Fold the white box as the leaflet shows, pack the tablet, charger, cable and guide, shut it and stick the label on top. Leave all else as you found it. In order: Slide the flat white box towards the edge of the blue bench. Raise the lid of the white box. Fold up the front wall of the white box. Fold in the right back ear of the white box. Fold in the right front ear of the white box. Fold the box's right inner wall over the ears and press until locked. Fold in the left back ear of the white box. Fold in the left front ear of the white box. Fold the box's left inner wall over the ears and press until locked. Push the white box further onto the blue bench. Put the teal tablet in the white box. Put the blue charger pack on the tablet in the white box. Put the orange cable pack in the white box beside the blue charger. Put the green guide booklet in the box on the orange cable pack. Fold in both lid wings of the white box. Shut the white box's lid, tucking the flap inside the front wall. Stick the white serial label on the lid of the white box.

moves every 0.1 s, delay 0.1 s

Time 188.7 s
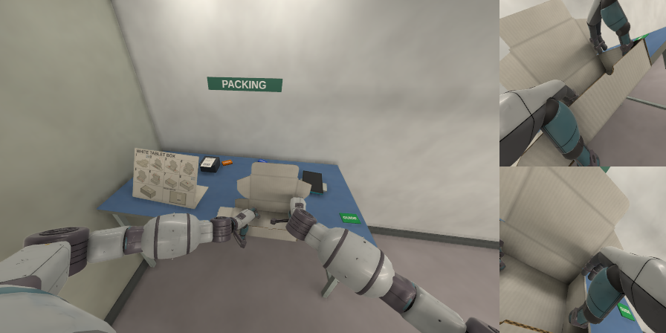C536 R555673383517595528528468591082t522507654i530610655m506609655e619631260 L499693381517596522449528419118t522509651i530371653m506371654e373615311 E517536

hold
Lm500514502
Rt496499499i502472498 Lm500513502
hold
hold
R503531500 Lm499513502
Lt499499500
Lm499512502
hold
Rt495500500
Ri502472498
Rt495501500
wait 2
Lm500511502
hold
Rt495502499 Lm500511503
hold
L499513502494500502500
hold
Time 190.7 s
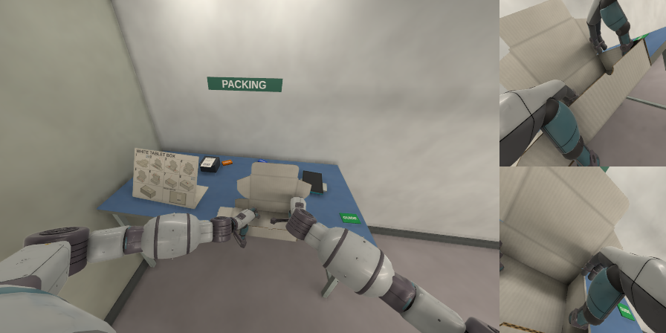C536 R556673384517595528528468590083t522506653i530610654m506609655e619631261 L499693381517596522449528419118t522509651i530371653m506370655e373615311 E517536

Rt495502500 L500514503m500511502
Lm500510502
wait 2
Rt495503500i501471498
hold
Lm500509501
hold
Rt495503500
Lt500500501m499509502
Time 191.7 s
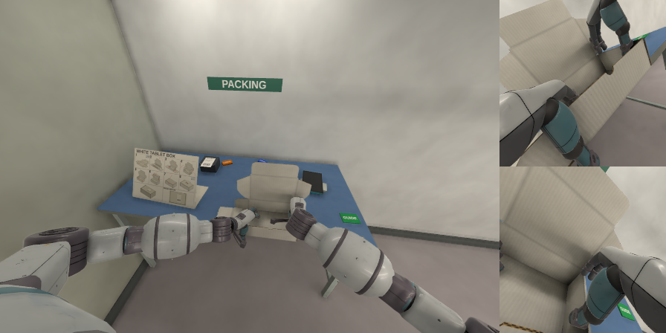C536 R555673384517595528528468591082t521506653i530610654m506609655e619631260 L499693381517596522448528419118t522509651i530371653m506370654e373615311 E517536

hold
Lm499508502
hold
Ri501470499
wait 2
R503530500i502470498
R503528500489499501500 Lt501500499
R503524501490500500500
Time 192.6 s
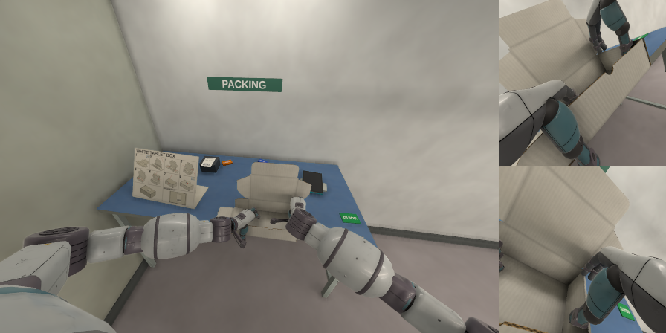C536 R555673384517595528528468591082t521507653i530610655m506609655e619631260 L499693381517596522448528419118t522509652i530371653m506370654e373615311 E517536

R503520501491500499500
R502515501492501499500
R501511501494501498500i500471497
R501510501498501497500t495505499e498499504 L499513502
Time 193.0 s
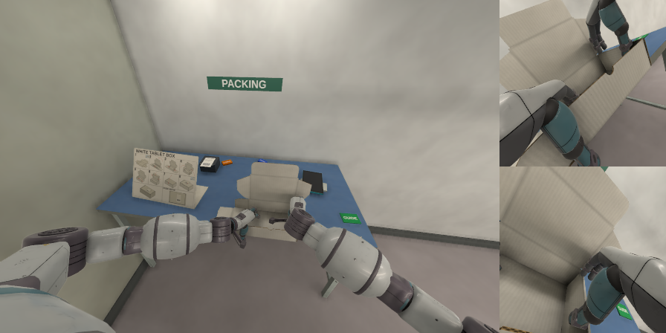C536 R555672383519594528530467590081t521505653i532605655m506609655e618632260 L499693380517596522448528419117t523509651i530371653m506371654e372615309 E517536

R501511501502502496500i499478497e497501500 Lt500500501m500506503
R502513501505502495500i499489498e495505496
R503514501507502495500i499496500e495508493
R504512501507500496500t497503500i500512502e499505492 Lt499499500
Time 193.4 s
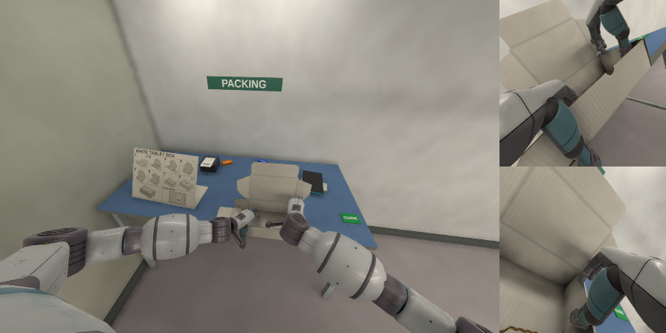C536 R555673383526590535530458586067t520508653i531583653m506609655e616633260 L499693380517596523448528419119t523510651i530371653m506371655e372615309 E517536

R506510501505498497500t497502500i500517502 Lm499505501
R508509501502496498500i499520501 Lt499499500m499504501
R509509500500496499500t497501501i499519501
R509511500499497500500i497515500
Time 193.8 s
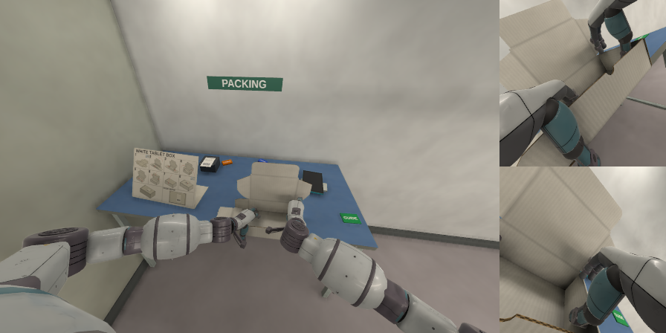C536 R556673383528587542526451584076t524508653i531601655m506609655e617634257 L499693380517596523448528419118t523510651i530371653m506371655e372615309 E517536

R507513501498497499500i499506500 Lt499499500m499503501
R506514501497497499500t491500500i499501500
R506514501497498499500t489499499i500499500 Lm499503501
R506514501498498499500t488498499 Lm499503501
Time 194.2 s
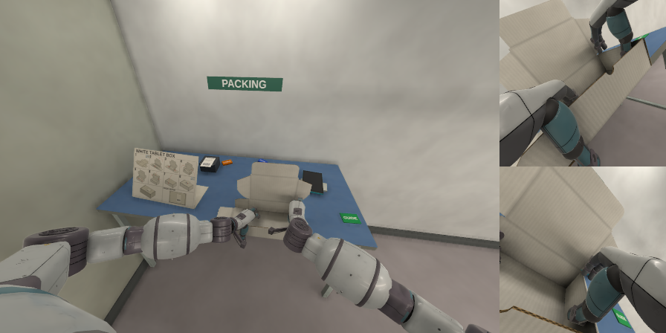C536 R556674383525588540524454586079t526510654i530610655m506609655e619633257 L499693380517596522448528419118t523509651i530371653m506371655e373615309 E517536

Rt487497499
R507513500t486496498i500498500 Lm499503501
Rt486495498i501497500
R507512501t485494498i501496500
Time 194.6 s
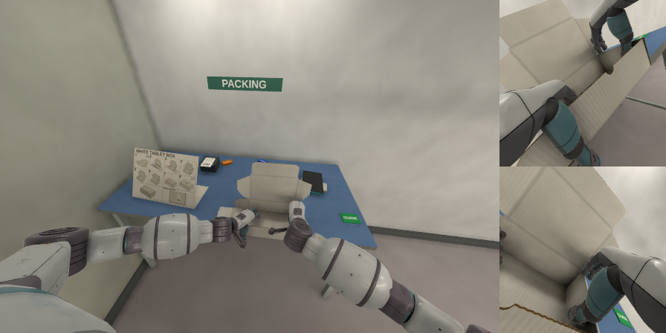C536 R556675383525588540523455586079t526511654i529612655m506609655e619633257 L499693380517596522448528419118t523509651i530371653m506370654e373615310 E517536

R507512501498499498500t484493498i501495500
R507512501t483493498 Lt499500500m498503502
Rt482492498i501494501
hold
Rt481491497
Rt480491497i501494500
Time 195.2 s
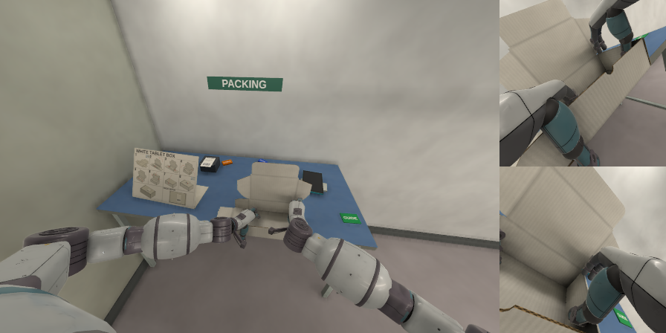C536 R556675383525588540524454586080t525510653i530611655m506609655e619633257 L499693380517596522448528419118t522509651i530371653m506369654e373615310 E517536

Rt480491497i501493500
Rt480491497
Rt480490497 Lm499503503
Rt479490497
Ri501493501
Ri501492501
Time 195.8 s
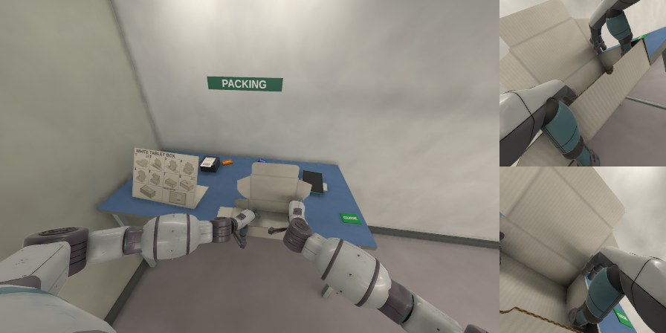C536 R556675384525588540524454585081t523508653i530610654m506609655e619633257 L499693380517596522448528419119t522509651i530371653m506369655e373615309 E517536

Rt479490496
Rt478490496 Lm499505501
hold
Lm499506501
Rt478489495i501492500 Lm499507502
Rt477489495
hold
Rt477491495 Lm499508502
hold
Rt478493495 Lm499509502
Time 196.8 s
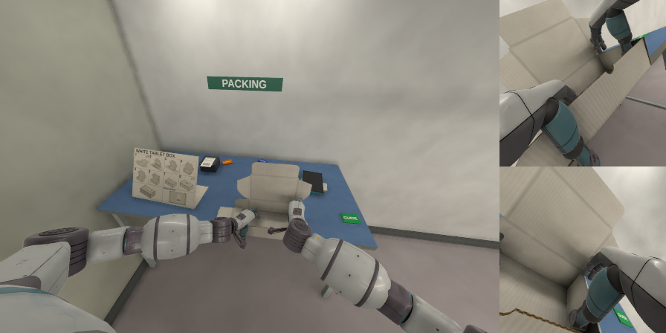C536 R556675384525588541525453585082t522507653i530610654m506609655e619633257 L499693380517596522448528419119t522509651i530371653m506368654e373615309 E517536

Rt478495496
Rt478496496
Rt478497496i501491501 Lm499510502
hold
Rt478498496
Rt478498495i501490500 Lm500511502
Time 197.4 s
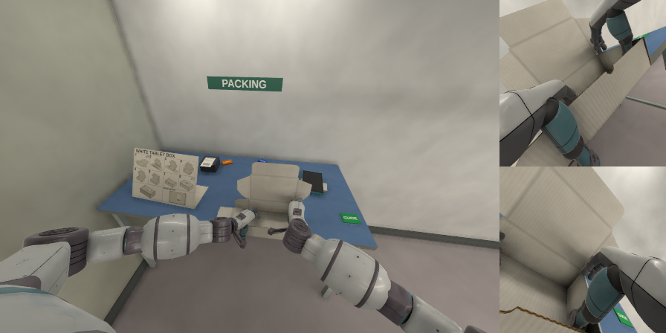C536 R556675383525588541525453585082t522507652i530611655m506609655e619634256 L499693380517596522448528419119t522509651i530371653m505368654e373615309 E517536

Ri501489500
Lm500511503
hold
Lm499512503
Rt479499497i501488500
hold
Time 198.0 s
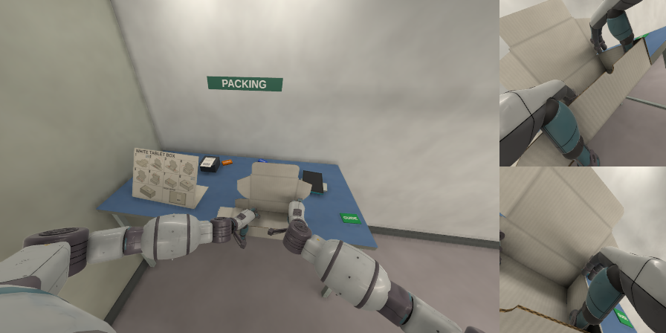C536 R556675383525587542524452585083t522507651i530611654m506609655e619634256 L499693380517596523448528419119t522509651i530371653m506368655e373616309 E517536

Ri501487501 Lt500499500
Rt480499498 Lm500512502
Lm500513502
Rt480499497i501486500
hold
Rt480499497
Rt481500497
Ri501486500 Lm499514502
hold
Ri501485500
Rt481501498 Lm500514502
Rt482501498
hold
Rt482501498i500484500
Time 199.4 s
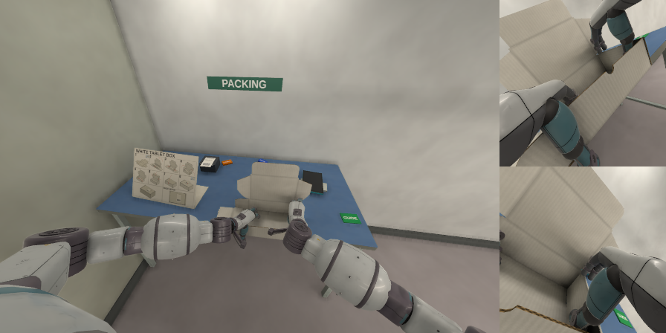C536 R556675383525587542524452585082t523507651i531610655m506609655e619634256 L499693381517596523448528419119t522509651i530371653m506369654e373616309 E517536

Rt482502498
Lm500515501
hold
R508513500493499499500
R508514500491499499500t483502498 Lm499516502
R508515500490499499500
R508517501489499499500t483503499
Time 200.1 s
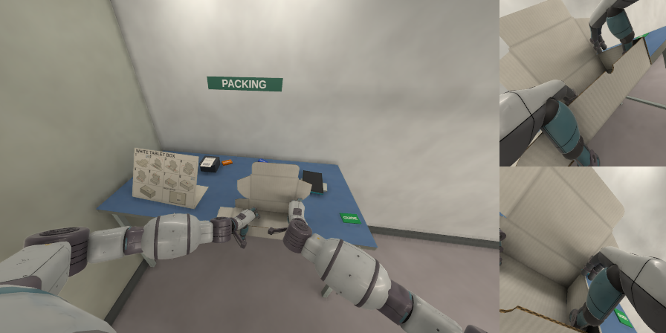C536 R556675384525588540524454586081t522508652i530610655m506609655e619633257 L499693381517596522448528419119t522509651i530371653m506368654e373616310 E517536

R509518501489499499500i500482500
R509519501489499499500t484503498 Lm500517502
Lm500518503
Rt484501498i501480500
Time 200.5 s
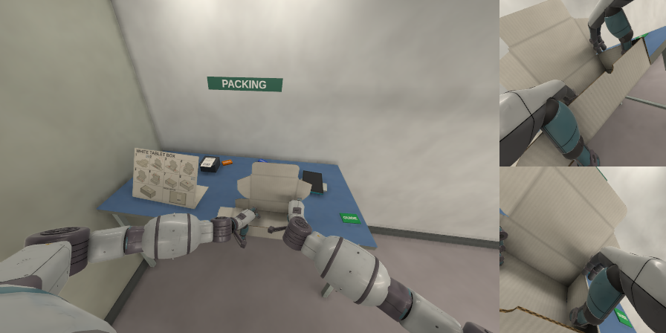C536 R556675384525589538524457587080t522510653i529612654m506609655e619633258 L499694381517596522448528419119t522509651i530371653m506368654e373616310 E517536

Ri501479500
Ri501478500 Lm500519503
Rt484500498
Ri502477500 Lm500520503
hold
Rt484499499i502476500
hold
Rt483499498i502475499 Lm500520502
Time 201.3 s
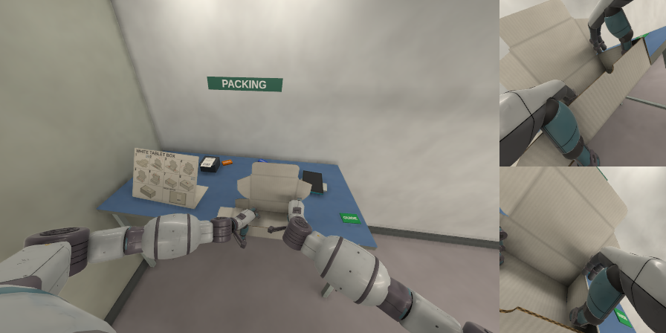C536 R556675384525589537524457587080t522509653i529611654m506609655e619633258 L499693381517596523448528419119t522509651i530371653m506368654e373616310 E517536

hold
Rt483498498 Lm500521502
Rt483498498
Ri501475500
Ri501475499
hold
Rt482498497i501475499 Lm500522502
hold
Rt482497497i501474499
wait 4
Lm499523501
Ri501474499
